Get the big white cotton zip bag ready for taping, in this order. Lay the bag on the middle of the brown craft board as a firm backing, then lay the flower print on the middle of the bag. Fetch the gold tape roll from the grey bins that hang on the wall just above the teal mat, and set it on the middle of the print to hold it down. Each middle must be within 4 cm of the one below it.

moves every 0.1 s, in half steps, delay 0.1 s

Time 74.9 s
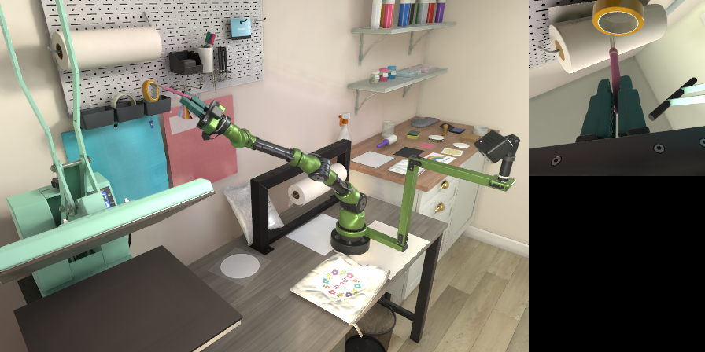C524 R434562536426434488467552422010e546634555

R505538490502508498500e522512465
R501542490502510498500e518512469
R500544492500510498500e516512473
R500544492500510498500e514514473
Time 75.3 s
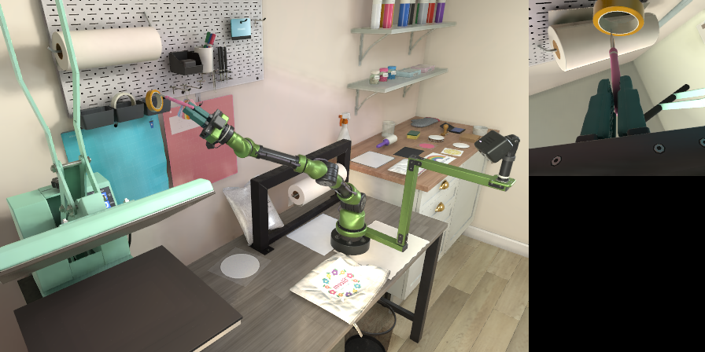C524 R436569533424436492462554425010e551636548

R498542494502510498500e510516475
R494536496502508498500e503520480
R486530499502508498500
R480518503502508498500
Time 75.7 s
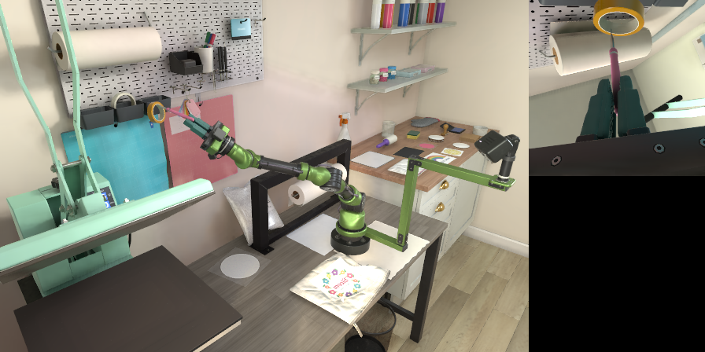C524 R435578532422437496458555428010e553639542

R478508505502506498500
R478502505502504500500
R480500507
R482500507
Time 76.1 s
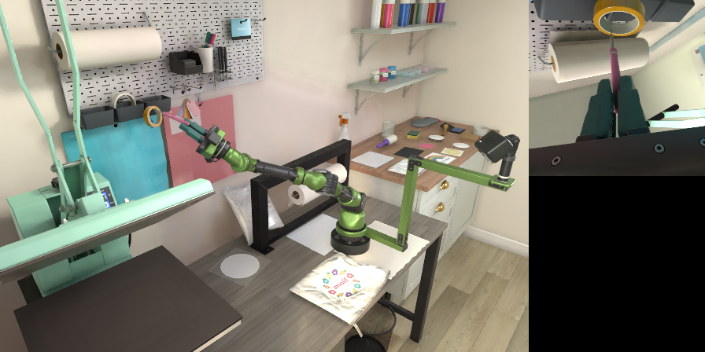C524 R431581533422438499456557431010e549643542

R486500507
R488500507
R488500507
R486500507500502500500
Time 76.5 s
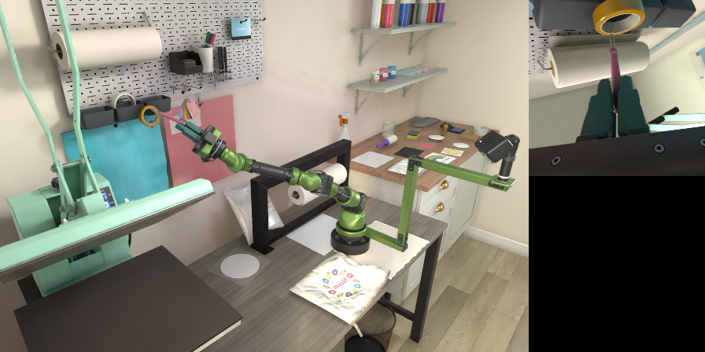C524 R428581534422438499456557431010e545644544

R488500505
R492500504
hold
hold
